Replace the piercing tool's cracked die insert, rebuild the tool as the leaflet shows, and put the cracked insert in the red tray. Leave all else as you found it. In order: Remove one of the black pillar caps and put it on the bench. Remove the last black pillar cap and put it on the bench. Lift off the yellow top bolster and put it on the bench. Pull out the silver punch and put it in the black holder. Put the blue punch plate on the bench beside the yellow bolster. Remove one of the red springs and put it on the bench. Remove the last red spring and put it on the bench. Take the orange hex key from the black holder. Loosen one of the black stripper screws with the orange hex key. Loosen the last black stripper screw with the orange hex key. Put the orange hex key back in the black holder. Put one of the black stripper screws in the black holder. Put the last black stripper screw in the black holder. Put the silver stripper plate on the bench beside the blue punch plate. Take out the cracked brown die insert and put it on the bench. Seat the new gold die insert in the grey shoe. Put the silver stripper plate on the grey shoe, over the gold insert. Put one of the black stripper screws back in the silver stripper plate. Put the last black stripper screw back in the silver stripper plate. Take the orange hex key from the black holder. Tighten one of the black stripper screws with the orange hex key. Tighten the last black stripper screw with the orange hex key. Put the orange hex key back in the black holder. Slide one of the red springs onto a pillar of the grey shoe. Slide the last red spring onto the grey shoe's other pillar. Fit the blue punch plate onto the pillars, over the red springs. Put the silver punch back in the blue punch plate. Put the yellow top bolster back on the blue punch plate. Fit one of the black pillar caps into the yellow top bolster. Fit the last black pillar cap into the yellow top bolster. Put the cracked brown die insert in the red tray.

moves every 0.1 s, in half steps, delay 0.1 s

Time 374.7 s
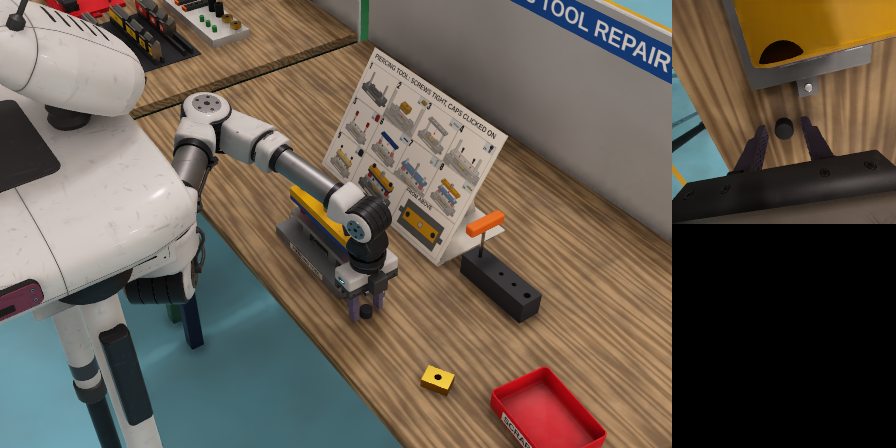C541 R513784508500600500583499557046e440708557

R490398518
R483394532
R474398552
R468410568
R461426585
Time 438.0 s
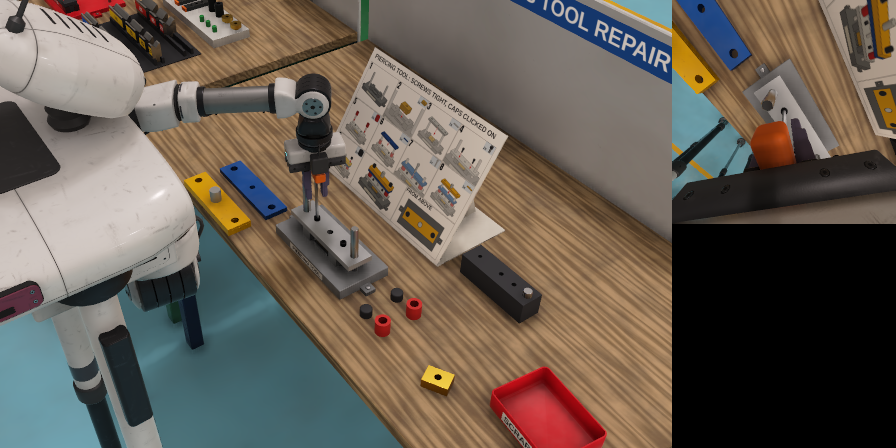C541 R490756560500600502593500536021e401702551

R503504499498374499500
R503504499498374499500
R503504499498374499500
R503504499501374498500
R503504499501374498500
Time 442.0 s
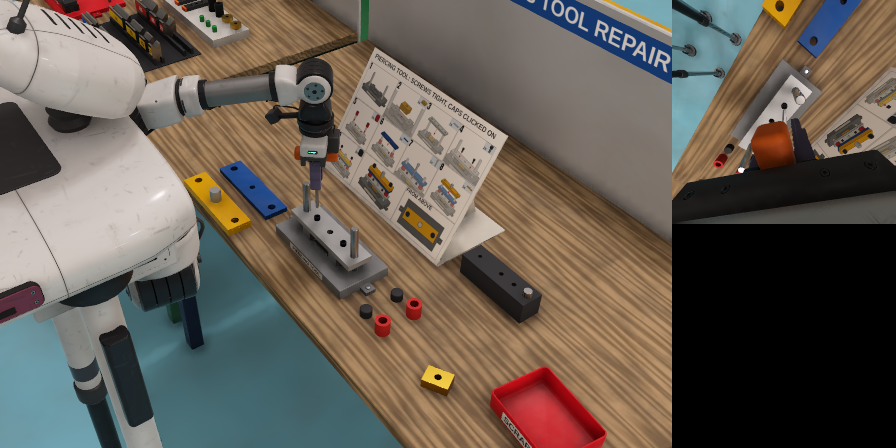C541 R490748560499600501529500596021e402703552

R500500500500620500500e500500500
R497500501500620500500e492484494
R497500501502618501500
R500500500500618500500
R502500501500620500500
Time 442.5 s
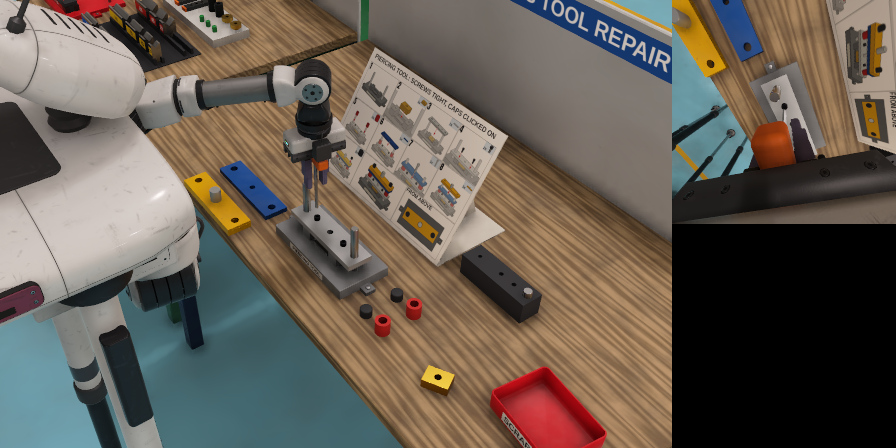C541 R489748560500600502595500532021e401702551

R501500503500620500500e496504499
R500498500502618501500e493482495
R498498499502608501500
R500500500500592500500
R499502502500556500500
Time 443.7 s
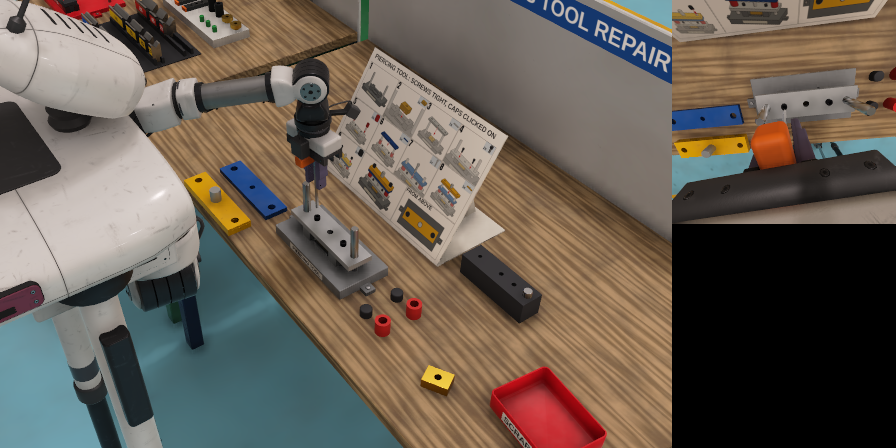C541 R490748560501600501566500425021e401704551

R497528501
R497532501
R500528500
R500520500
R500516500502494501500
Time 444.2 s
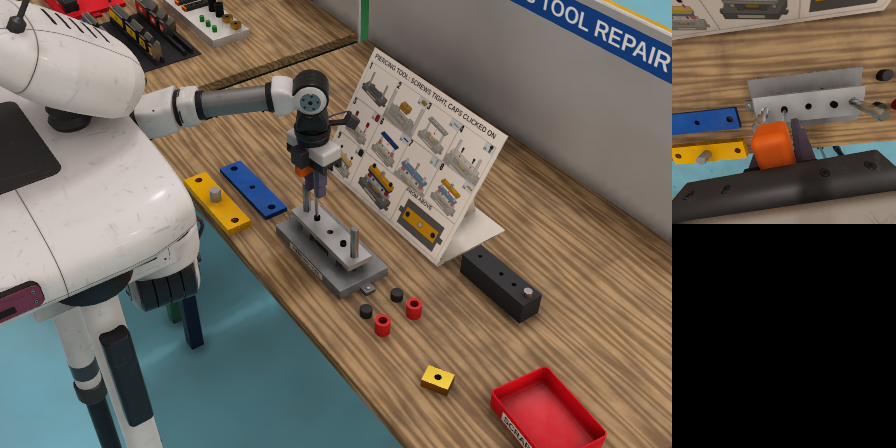C541 R489755560502600501566500425021e400708551

R500508500500466500500
R500504500500430500500
R500504500500402500500
R500504500500388500500
R500504500500380500500
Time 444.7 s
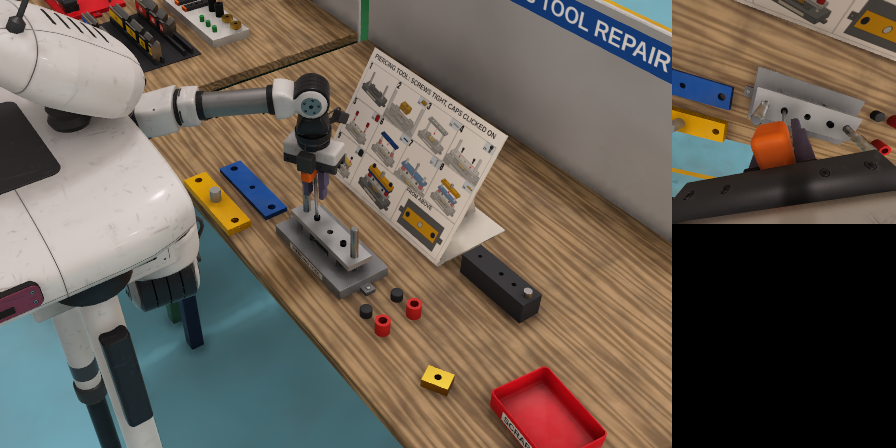C541 R489755560501600502597500476021e400705551

R500504500498378499500
R500504500498378499500
R500504500500378500500
R500504500500378500500
R500504500500380500500
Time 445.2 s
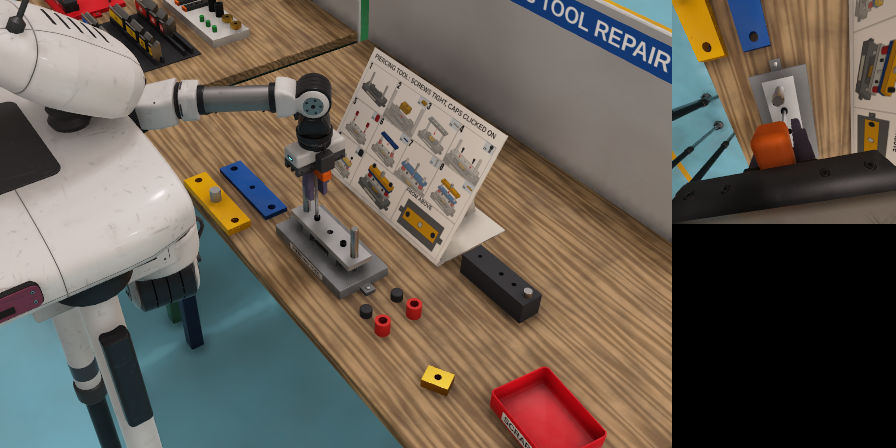C541 R490755560500600502575499566021e401700551

R500504500498380499500
R500504500497378501500
R500504500499378502500
R501504498500378500500
R500504500500378500500
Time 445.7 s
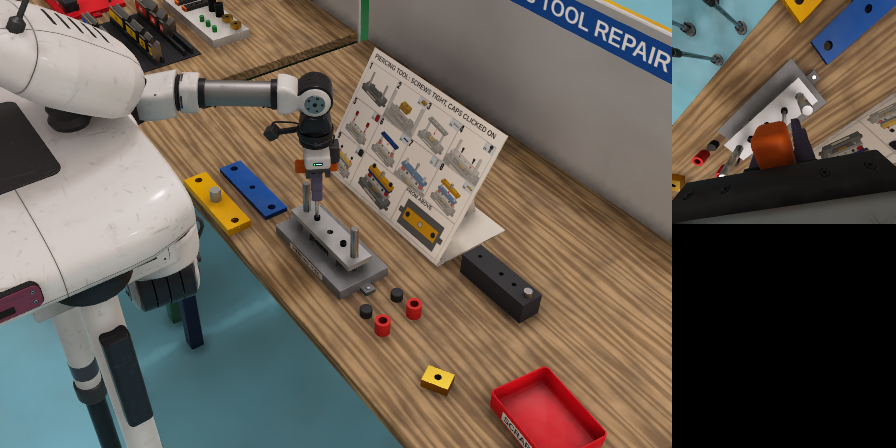C541 R490755560499600500470500595021e401693549

R502504501498378499500
R502504501498380499500e502478494
R502504501500380500500
R500504500500378500500e501488496
R500504500498378499500e496504499
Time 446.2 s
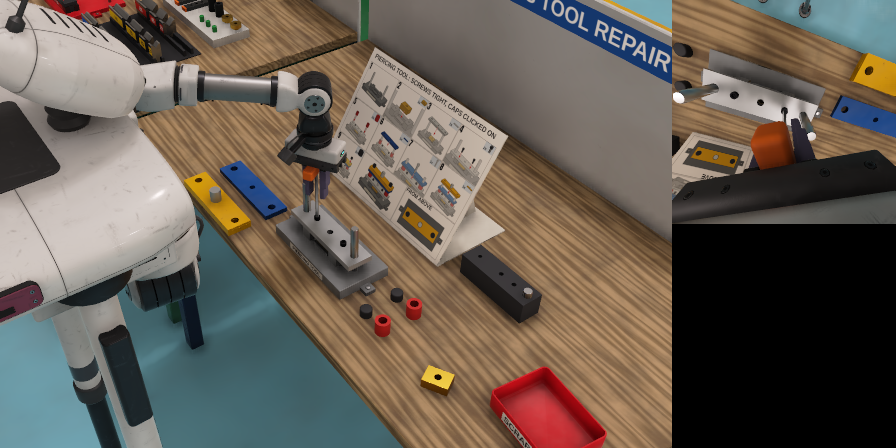C541 R490755560500600499402500521021e402686547

R500504500498378499500
R500504500498378499500e496502499
R500504500498378499500e494510501
R500504500498382499500
R500504500498392499500
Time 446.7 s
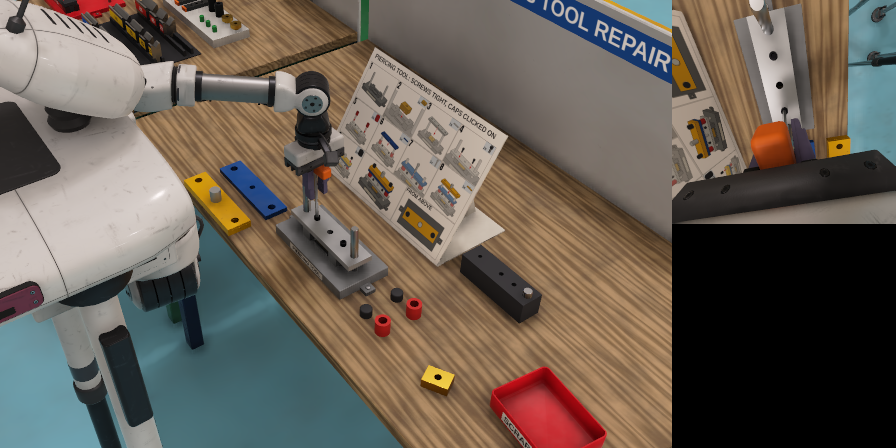C541 R490755560502600499426501432021e401687547

R500504500500408500500
R500504500500442500500
R502504501500476500500
hold
hold
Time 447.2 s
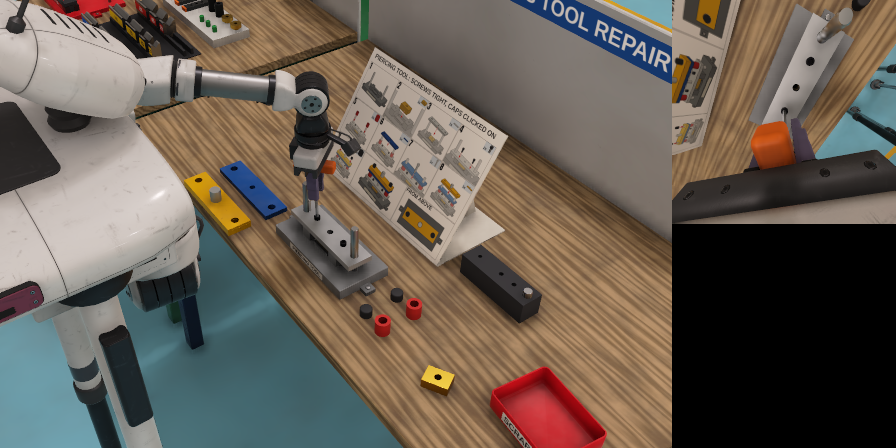C541 R489755560502600500472500404021e401682545

R500488500
R500476500500506500500
R500474500500534500500e496508502
R500486500500566500500
R503492499500596500500
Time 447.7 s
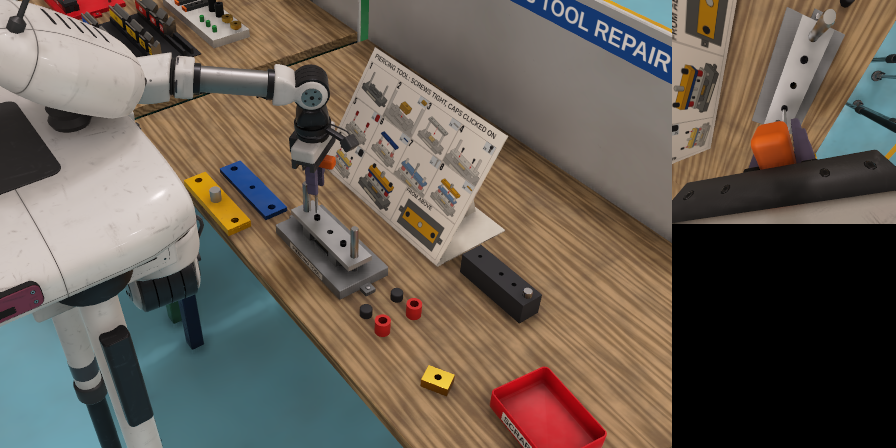C541 R489751560502600500457501410021e401682545

R503492499502612501500
R501490498502618501500
R500490500500618500500
R500490500500620500500
R501492498500620500500
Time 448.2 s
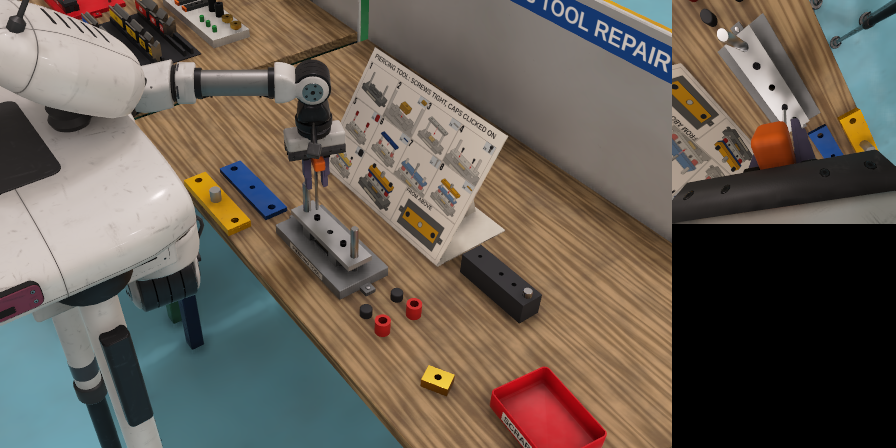C541 R490749560501600499400501496021e401691548

R501494498502620501500
R498496499502620501500
R498496499500620500500e503534509
R499498497500620500500
R500500500502620501500
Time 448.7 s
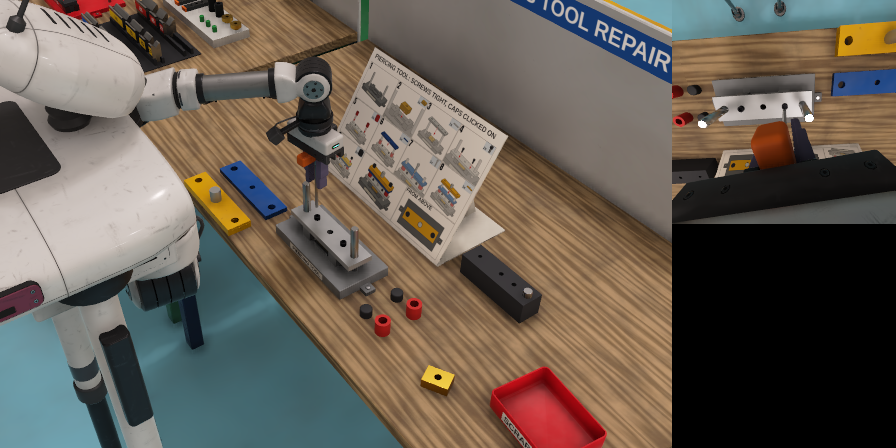C541 R490748560500600499448501585021e401698551

R500502500502620501500
R500500500499620502500
R498500499499620502500e502504501
R500500500500620500500e499488497
R498500499500620500500
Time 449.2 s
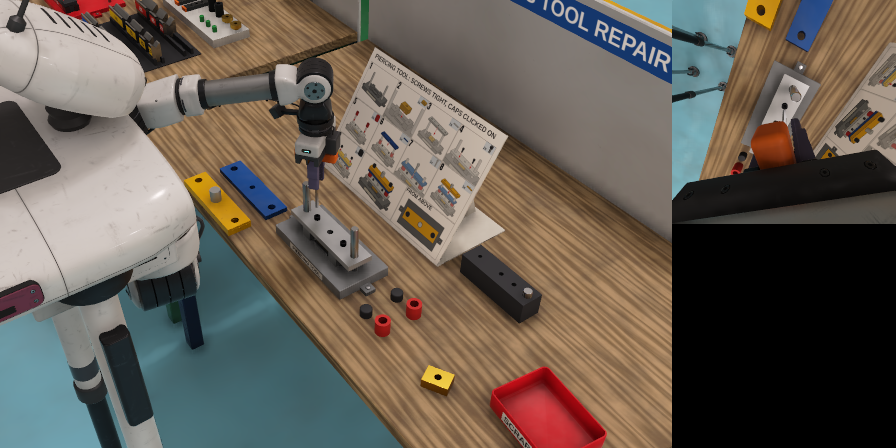C541 R490748560499600501548500588021e402701551

R500498500500620500500
R499500502500620500500
R499500502500620500500e495492497
R499500502502618501500
R499498502502618501500e496502499
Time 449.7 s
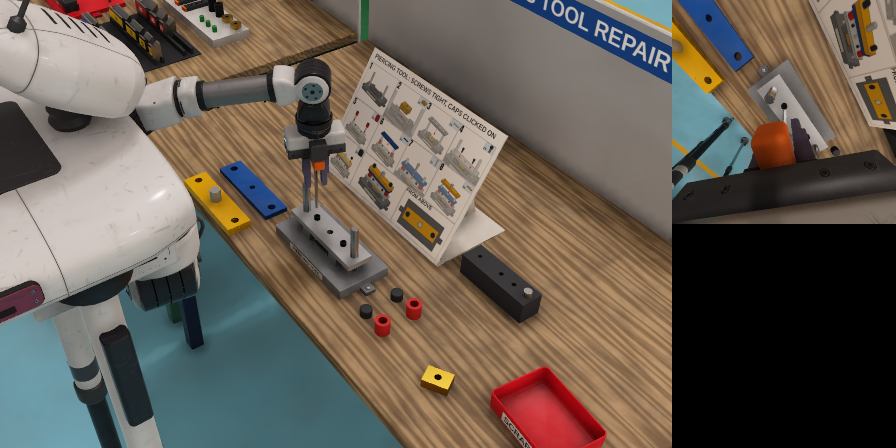C541 R489748560500600502600500501021e401702551

R500500500500618500500
R500502500500610500500
R500500500500592500500
R500500500500556500500
R500500500500522500500
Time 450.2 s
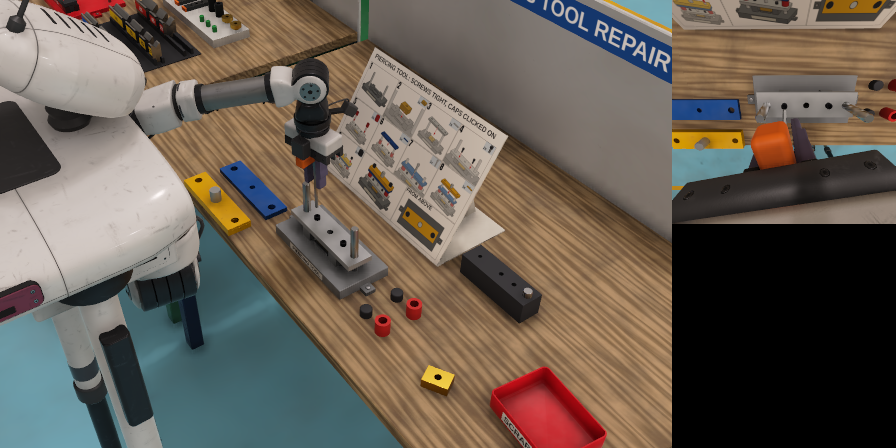C541 R489748560501600501568500427021e401706552

R500500500
hold
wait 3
R500514500500502500500
R502528501
R502532501
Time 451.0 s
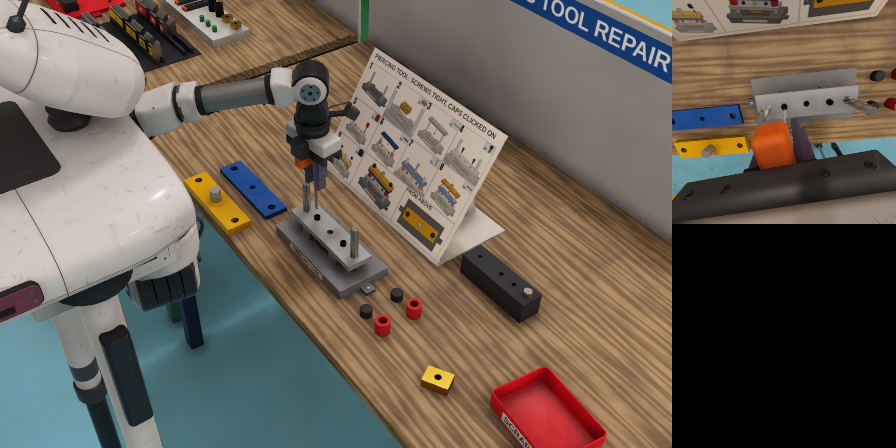C541 R489751560501600501566500425021e401708552

R500526500
R498520499
R499516502500494500500
R500508500500464500500
R500504500500430500500
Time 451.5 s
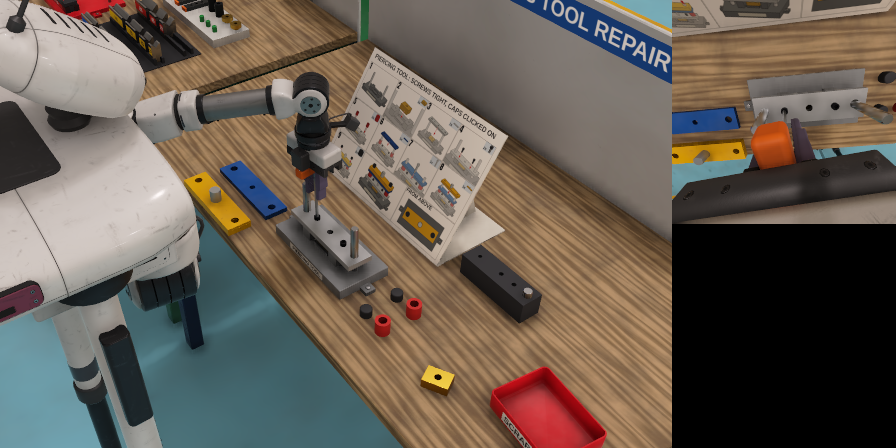C541 R489755560501600501569500427021e401710552

R500504500500402500500
R500504500500388500500
R500504500500380500500
R501504498500378500500
R500504500500378500500
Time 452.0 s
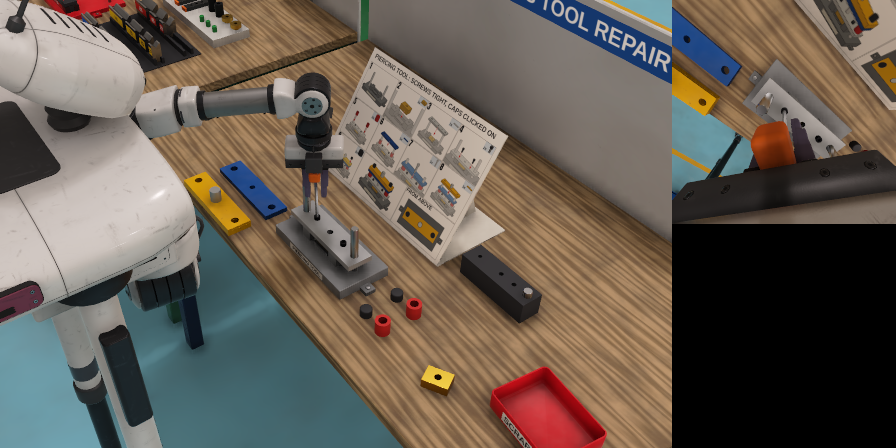C541 R489755560500600502600500509021e401706551

R500504500498380499500
R502504501498380499500
R503504499500378500500
R503504499500378500500
R503504499500378500500
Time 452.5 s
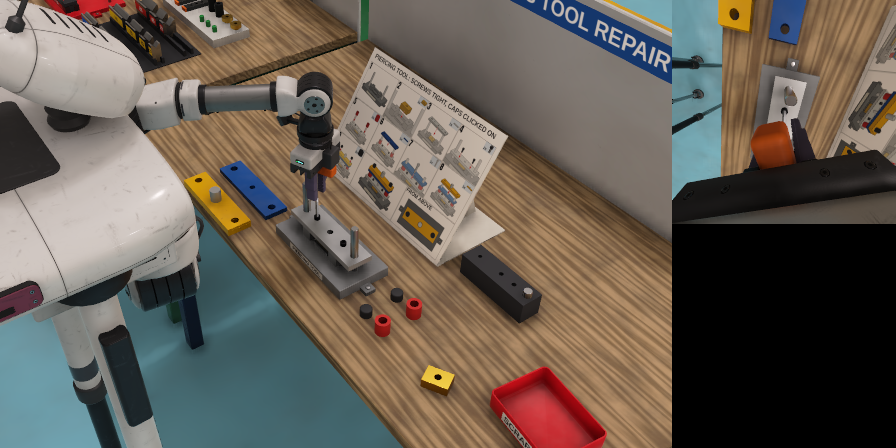C541 R490755560499600501532500595021e401700551

R502504501498378499500e499486497
R502504501501380498500
R502504501501380498500
R502504501500378500500
R502504501498378499500
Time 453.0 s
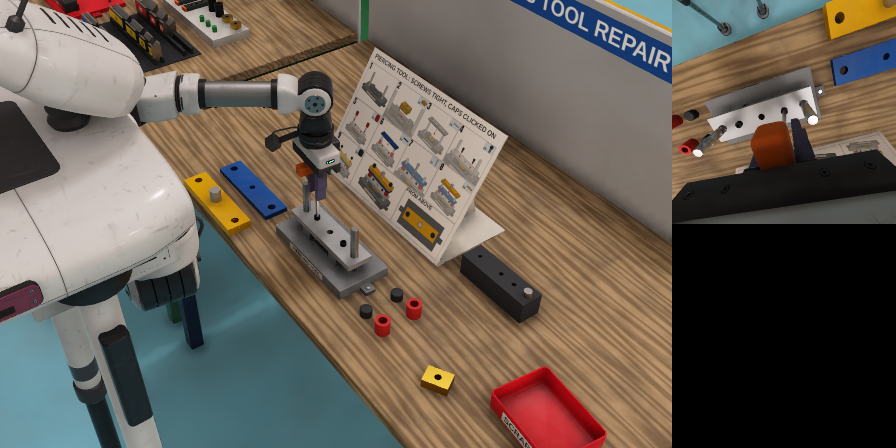C541 R490755560499600499433500575021e402694550

R502504501501378498500
R502504501501378498500
R501504503500378500500e498476492
R501504503498380499500
R501504503499380497500e496492495
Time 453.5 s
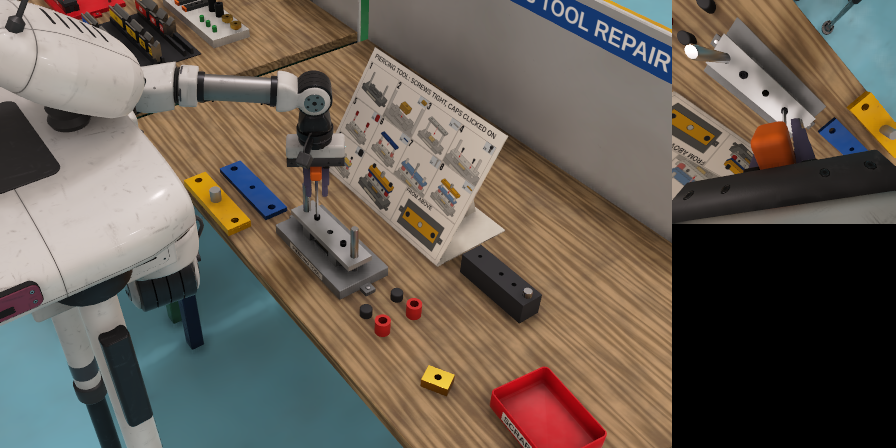C541 R490755560500600499401500489021e402688548

R502504501501378498500e496502499
R502504501500380500500
R502502501500390500500
R500502500501406498500
R500504500501442498500e499488494
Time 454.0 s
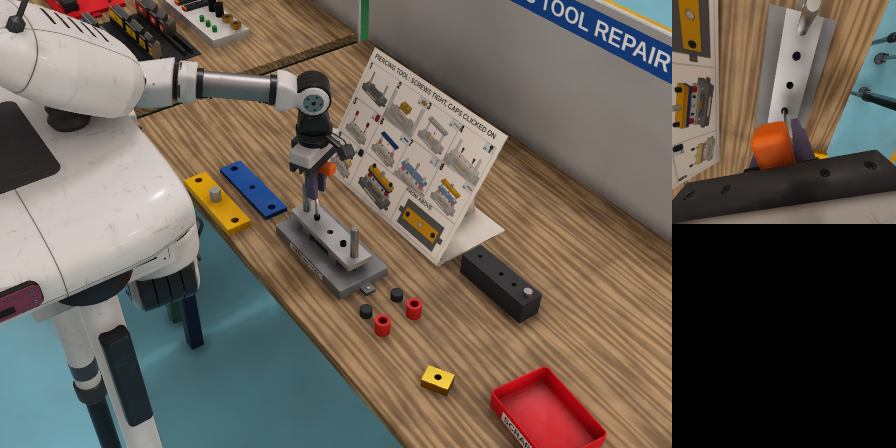C541 R490755560501600500462500407021e402683546

hold
hold
hold
R502488501
R502476501500504500500
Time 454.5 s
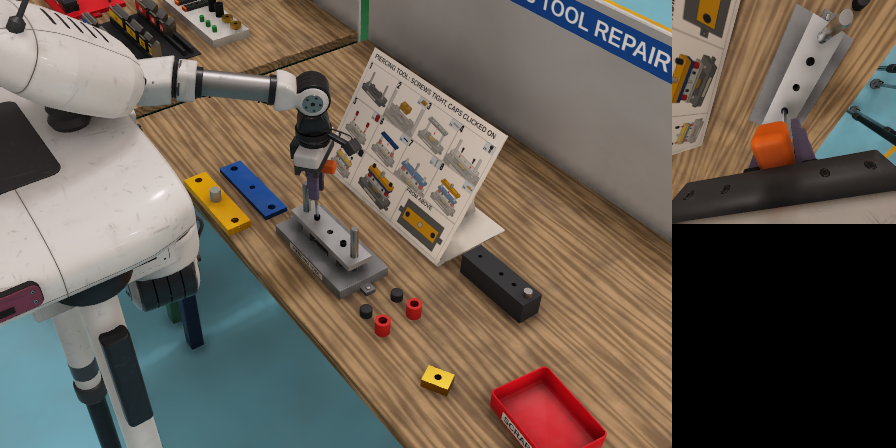C541 R490754560501600500472500404021e401682546

R502474501500534500500
R500484500500568500500
R500492500500596500500
R500492500500610500500
R501490498500618500500
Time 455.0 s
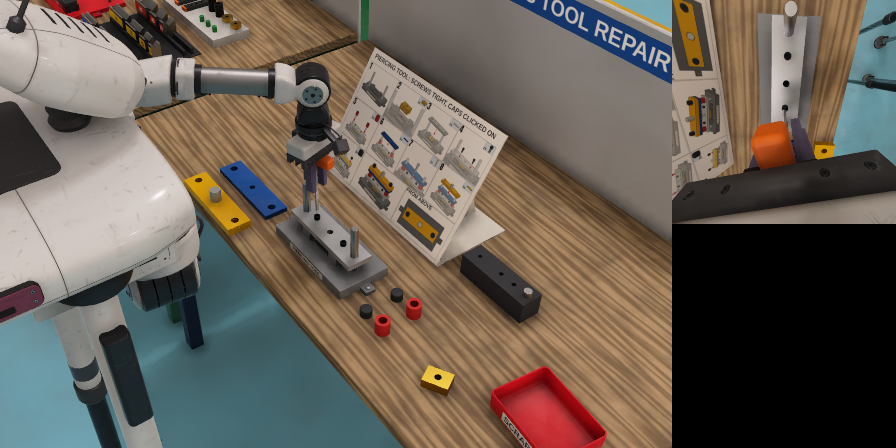C541 R490750561501600499422501438021e401686547

R501490498500620500500
R501492498502620501500e504536512
R500492500502620501500
R501494498500620500500
R500494500500620500500
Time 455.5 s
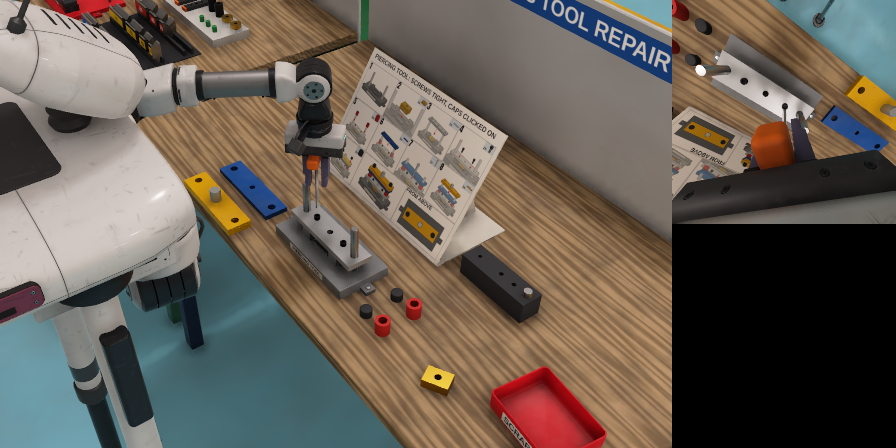C541 R490748560500600499404500528021e401693549

R498498499500620500500
R498500499502620501500
R501500498502620501500
R499500497500620500500
R498500499499620502500
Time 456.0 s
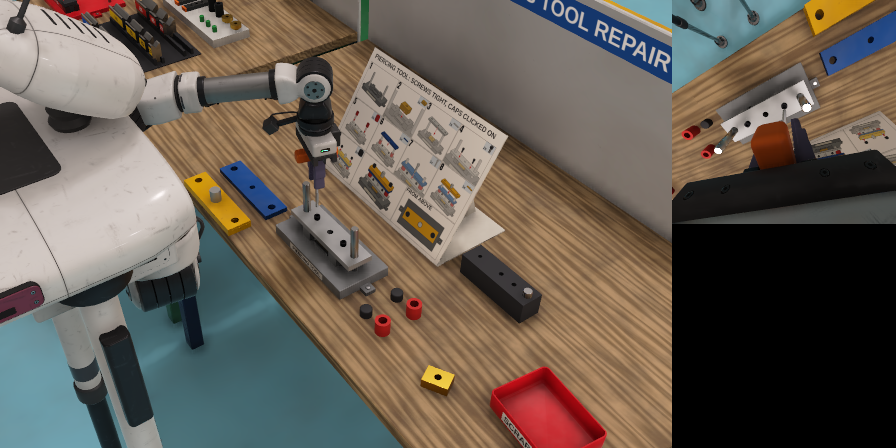C541 R490748560499600500477500597021e402699551

R497500501500620500500e498498499
R500500500500620500500
R498500499500618500500e500502500
R500500500502620501500
R499500502502620501500e497506501
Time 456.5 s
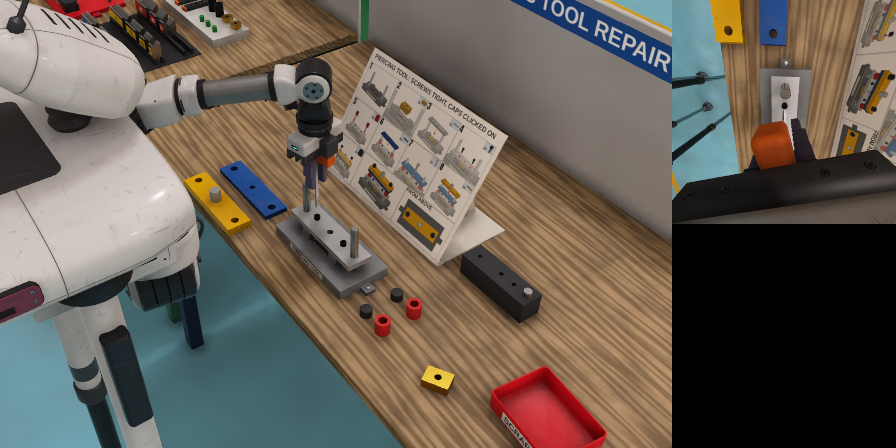C541 R490748560499600501580500560021e402702551

R499500502500620500500e495490497
R499498502500620500500
R500498500500620500500
R500500500502618501500
R500502500502608501500e500502500
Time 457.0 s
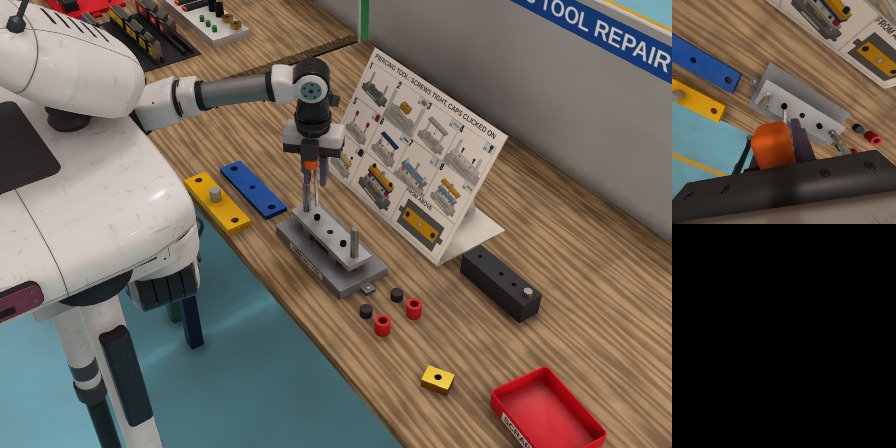C541 R489747560501600501595500470021e401703551

R500500500500592500500e496478495
R499498502500556500500
R499498502500522500500
hold
hold
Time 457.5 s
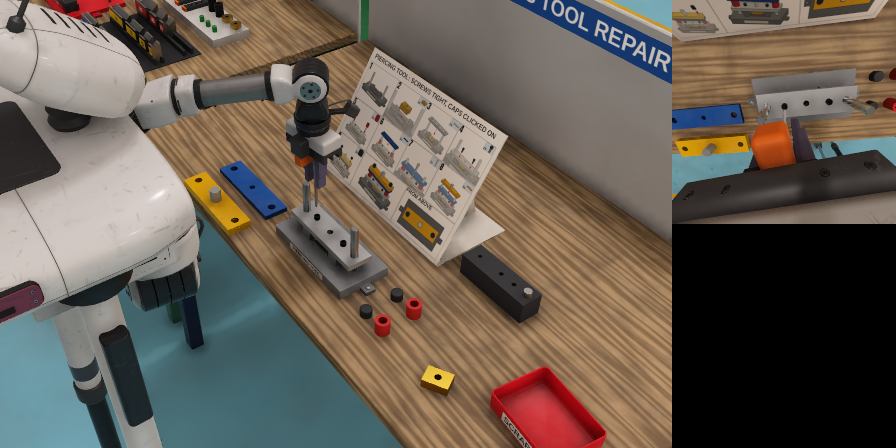C541 R489748560501600501567500425021e400701551

R500500500
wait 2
R500514500500502500500
R500528500
R500532500
R500526500
